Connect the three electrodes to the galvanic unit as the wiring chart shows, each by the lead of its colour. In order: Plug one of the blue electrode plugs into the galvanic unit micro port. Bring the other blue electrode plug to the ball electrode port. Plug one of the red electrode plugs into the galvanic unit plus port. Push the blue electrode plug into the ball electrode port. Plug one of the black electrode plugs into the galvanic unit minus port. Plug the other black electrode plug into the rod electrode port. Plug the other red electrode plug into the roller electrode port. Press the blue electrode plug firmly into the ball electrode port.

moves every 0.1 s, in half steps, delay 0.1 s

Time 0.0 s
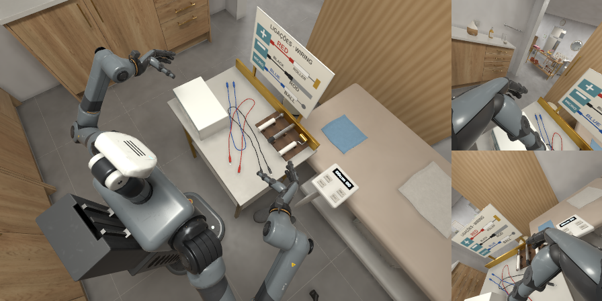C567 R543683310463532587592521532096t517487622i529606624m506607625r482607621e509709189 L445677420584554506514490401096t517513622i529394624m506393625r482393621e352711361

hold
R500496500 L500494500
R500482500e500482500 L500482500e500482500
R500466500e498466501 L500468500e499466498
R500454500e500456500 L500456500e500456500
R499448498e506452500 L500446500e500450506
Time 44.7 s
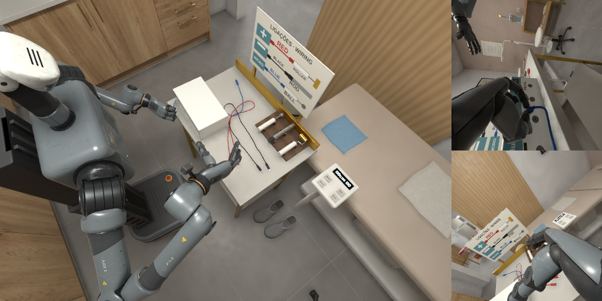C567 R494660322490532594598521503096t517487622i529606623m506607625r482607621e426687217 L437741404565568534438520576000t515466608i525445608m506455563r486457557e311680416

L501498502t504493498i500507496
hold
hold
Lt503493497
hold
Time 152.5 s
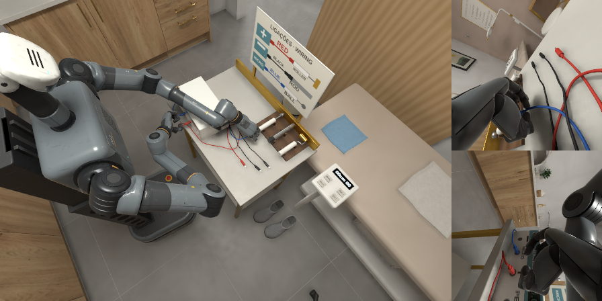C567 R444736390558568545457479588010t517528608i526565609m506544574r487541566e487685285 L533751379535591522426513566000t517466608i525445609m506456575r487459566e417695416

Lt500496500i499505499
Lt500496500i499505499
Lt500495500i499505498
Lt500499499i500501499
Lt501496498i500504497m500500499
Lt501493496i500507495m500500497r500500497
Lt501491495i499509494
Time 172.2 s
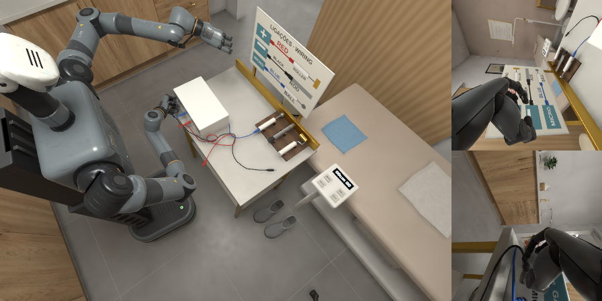C567 R436746422562567541462480590000t517534608i525556609m506545563r486543556e458711302 L502678449562567541432520571014t518475607i526433609m506457575r487460567e369655453

R501500502
hold
hold
hold
R500500500
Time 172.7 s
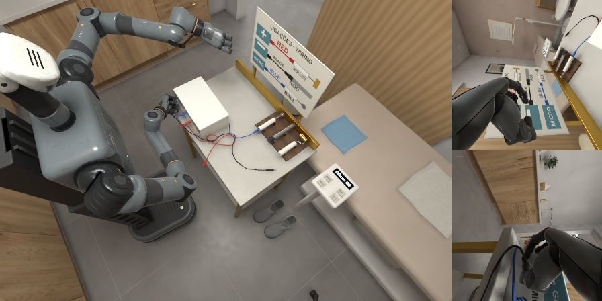C567 R436746422562567540463480591000t517534608i525556609m506545563r486543556e458711302 L503678449562567541432520571014t518475607i526433609m506457575r487460566e369655453

hold
hold
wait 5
Rt503515492i499486491
Rt501506497i500494497
Rt500499500i500501500
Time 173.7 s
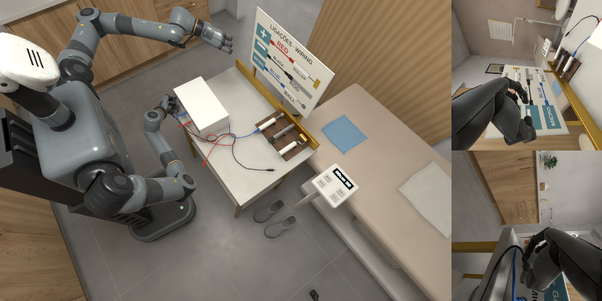C567 R436746422562567540463480591000t517534608i525556609m506545563r486543556e458711302 L503678449562567541432520571014t518475607i526433609m506457575r487460567e369655453

hold
Rt500498500i500502500
Rt500497500i500503500
hold
Rt500499500i500503500m500500502r500499502
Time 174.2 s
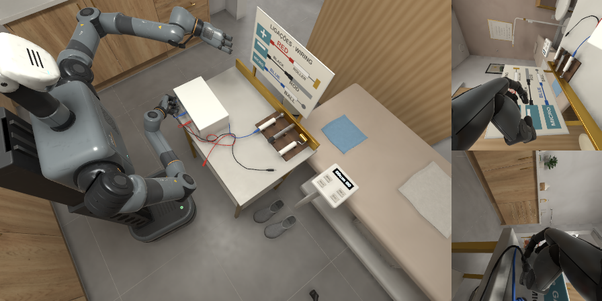C567 R436746422562567541463480591003t517532608i525558609m506545563r486543556e458711302 L503678449562567541432520571014t518475607i526433609m506457575r487460567e369655453

R498500499m500499505r500499505
R489502491t500501500i500501500m500500506r500498508
R476506484m500500506r500498507
R471508482m500500506r500499505
R471508482r500500503
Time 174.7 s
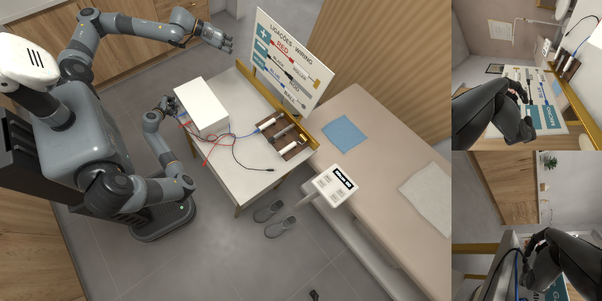C567 R434746420562567541463480591005t517532608i525561609m506545569r487540563e457712301 L503678449562567541432520571014t518475607i526433609m506457575r487460567e369655453

R482504489m500499504r500500502
R494502495
hold
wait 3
Rt500505500i499495500
hold
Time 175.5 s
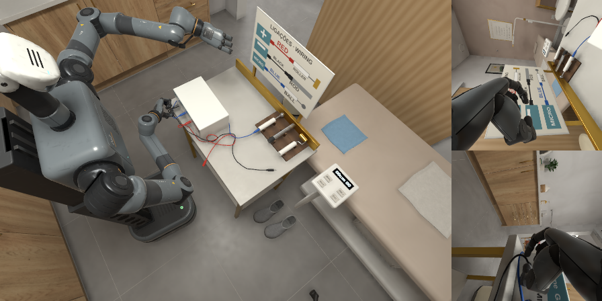C567 R430748418562567541463480591004t517532608i525561609m506544575r487540566e455714300 L503678449562567541432520571014t518475607i526433609m506457575r487460567e369655453

Ri499495500
Rt500504500i499495500
Ri499495500
Rt500504499i499495499
Rt500505499i499494498
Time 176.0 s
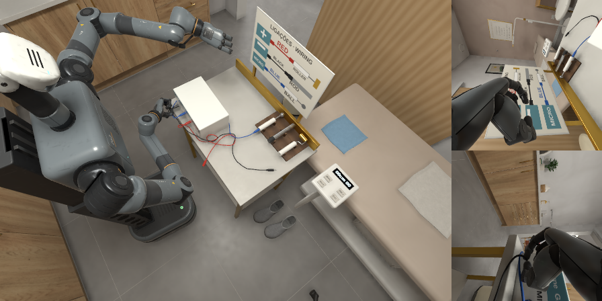C567 R430748418562567540463480591000t517537608i525554610m506544575r487540566e455714300 L503678449562567541432520571014t518475607i526433609m506457575r487460567e369655453

R500500500t500503499
Rt501503498i500497498
Rt501507496i499494496m500500497r500500498
Rt501510495i499491495r500500497
Rm500500497
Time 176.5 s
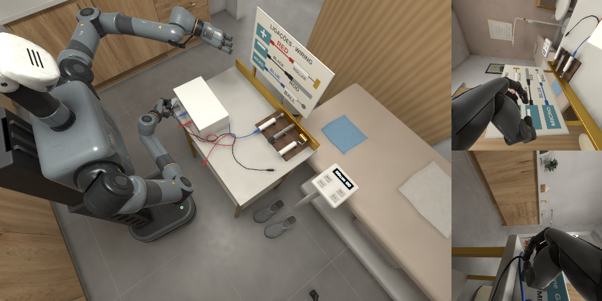C567 R430748418562567540463480591000t517538608i524551609m506544574r487540565e455714300 L503678449562567541432520571014t518475607i526433609m506457575r487460567e369655453

Rm500500497r500500497
Rm500500497r500500497
R506500505m500500497
R519500509m500500497r500500497
R526500511m500500497
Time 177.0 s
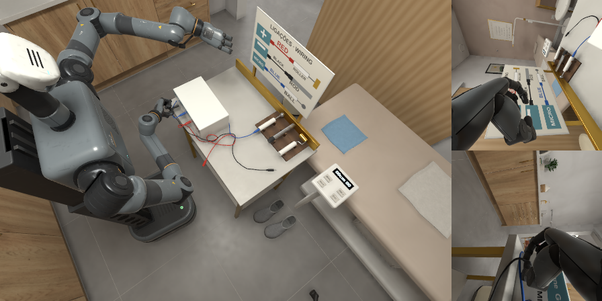C567 R431748418562567541463480591000t517539608i524550609m506544569r487540561e455714300 L503678449562567541432520571014t518475607i526433609m506457575r487460567e369655453

Rm500500497r500501497
R519502507500502500500m500500497
R519502507r500501498 L507504502
Rm500501498r500501499
Rr500501499
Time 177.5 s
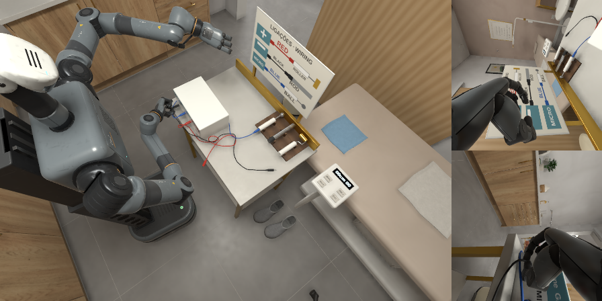C567 R432747418562567541462479590000t517539607i524549608m506544565r487541558e456713300 L502678448562567541432521570014t518475607i526433609m506457575r487460567e369655453

hold
R520502504
R523502506
R523504506
L501502504
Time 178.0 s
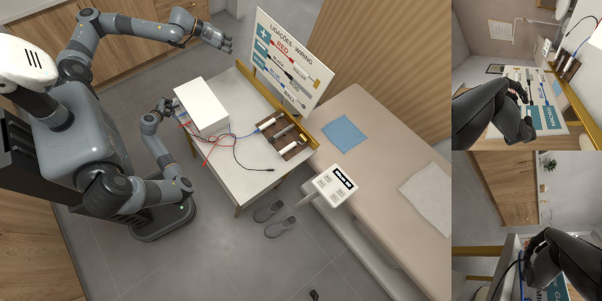C567 R432747418562567541462479590000t517539607i524549608m506545564r487542557e456713300 L502678448563567541432521571014t518475607i526433609m506457575r487460566e369655453

R519502507r500501499
Rt501506498i500496498r500501500 L502502501
Rm500500501r500500501
hold
R509500503t501505499i500497499m500500502
R500498500t500499499i500504500m500499504r500499504
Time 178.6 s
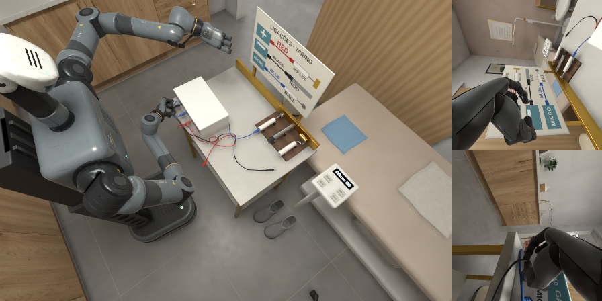C567 R433747418562567541462480590000t517539607i524549608m506545564r486542557e457713300 L502678449563567541432520571014t518475607i526433609m506457575r487460567e369655453

R493496496t500492500i501512501m500498508r500498507
R493494496501500502500t500489501i501515501m500499508r500498508
R493490496t501489501i501514501m500500506
R494490495t500494501i500507501m500501503r500500503e507496502
R493480496t500498500i500502500
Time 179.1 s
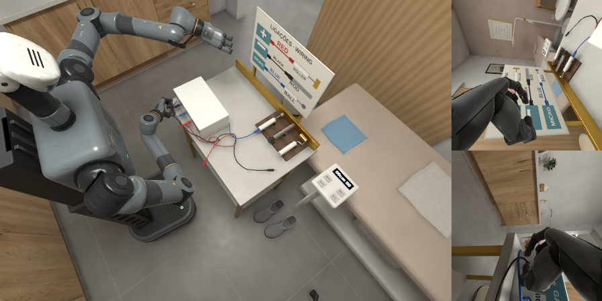C567 R432746418562567541463479591007t517530608i525563609m506543573r487540565e456714299 L503678449562567541432520571014t518475607i526433609m506457575r487460567e369655453

R491460492i500499500
R499440484
R521430466499504498500
R546432451499508498500
R563444441500508500500e542482447
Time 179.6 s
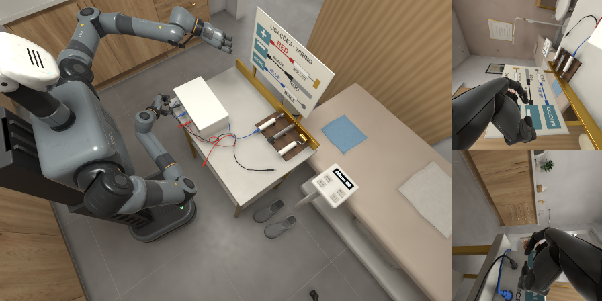C567 R432734413562567540464479591010t517528608i526565609m506544575r487540567e459712297 L503678449562567541432521571014t518475607i526433609m506457575r487460567e369655453

R573454438500510500500e544476438
R577462439499510498500e538476434
R582468439499512498500e533476429
R584476441499512498500e528472429
R587482442499512498500e524468428
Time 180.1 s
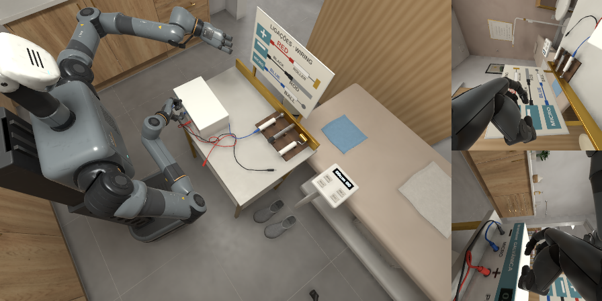C567 R451722397565567535471479593010t517528608i526565609m506544575r487540567e470706280 L503678449562567541432521571014t518475607i526433609m506457575r487460567e369655453

R587490444499512498500e520466427
R590496445500514500500e514464429
R590502445500514500500e510464430
R592506447499512498500e505462434
R591510449499512498500e500464439
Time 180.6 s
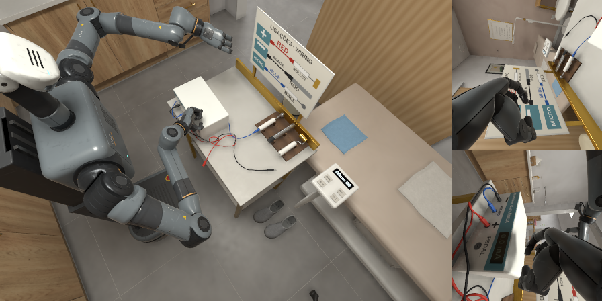C567 R476719382569567527482479596010t517528608i526565609m506544575r487540567e475697260 L503678449562567541432521571014t518475607i526433609m506457575r487460567e369655453

R591516449501512498500e496464445
R591520449501512498500
R589522450499512498500
R585524451500512500500
R574524456500512500500
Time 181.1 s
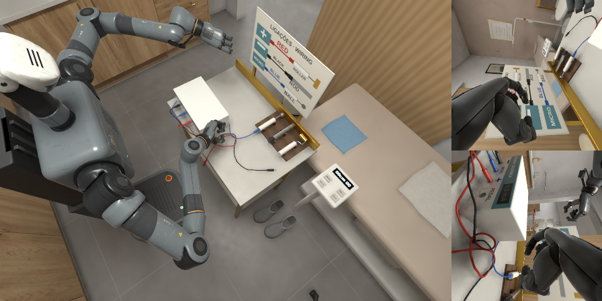C567 R501723368573566520492479597010t517528608i526565609m506544575r487540567e474687246 L503678449562567541432520571014t518475607i526433609m506457575r487460567e369655453

R553518469
R530510482499504498500
R512504492
hold
R500500500
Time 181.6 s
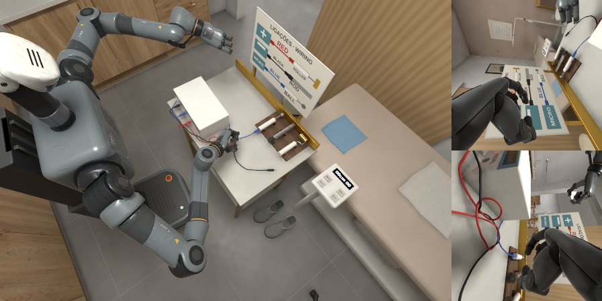C567 R513727361574566515498479598010t517528608i526565609m506544575r487540567e472685241 L503678449562567541432520571014t518475607i526433609m506457575r487460567e369655453

L500500500
R505502496
R516506491500502500500
R535512479500506500500
R558520465502508499500e496492489
R574528456502508499500
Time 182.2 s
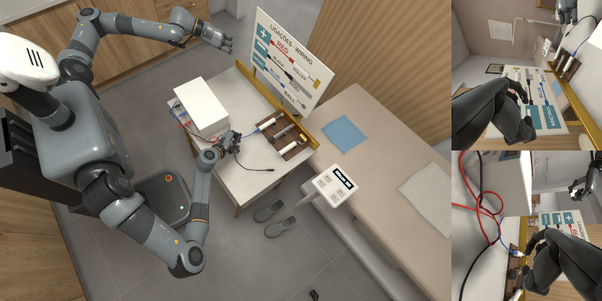C567 R517729358574566514500479598010t517528608i526565609m506544575r487540567e471685241 L503678449562567541432520571014t518475607i526433609m506457575r487460567e369655453

R582530452500508500500
R583530450500510500500
R583528450499510498500
R582530452499510498500
R582530452501510498500
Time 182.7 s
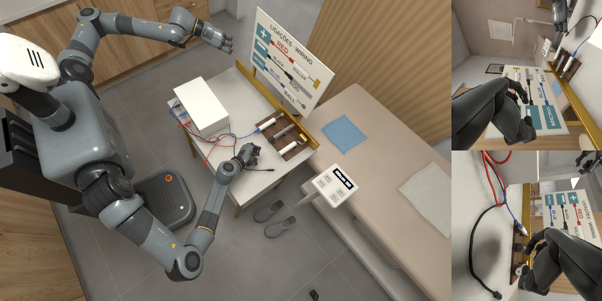C567 R539736346575565508508479597010t517528608i526565609m506544575r487540567e470685238 L503678449562567541432520571014t518475607i526433609m506457575r487460567e369655453

R569524460502508499500
R549518468500506500500
R528508483
R510504493
hold
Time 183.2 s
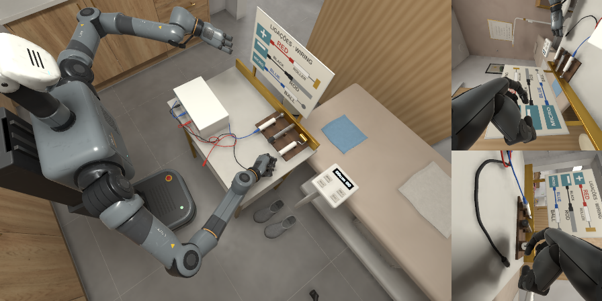C567 R555742336576565503514479597010t517528608i526565609m506544575r487540567e468690241 L503678449562567541432520571014t518475607i526433609m506457575r487460567e369655453

hold
R501514502
R503528503500498500500
R504536501499496498500
R504538501
